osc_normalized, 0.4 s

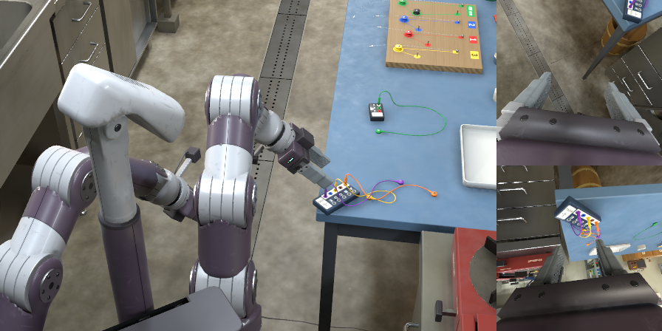R 316 -553 97, -30 -64 -71, 90 -44 1, 57. L 363 -298 57, 16 -62 -77, -97 -26 0, 93. Camera -773 171 1216, 68 -34 -65, -46 -89 -2

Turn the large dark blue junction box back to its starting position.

[-0.048, 0.026, -0.035, -0.073, 0.016, 0.415, -0.34, 0.142, 0.223, 0.050, 0.184, 0.052, 0.091, -0.99]
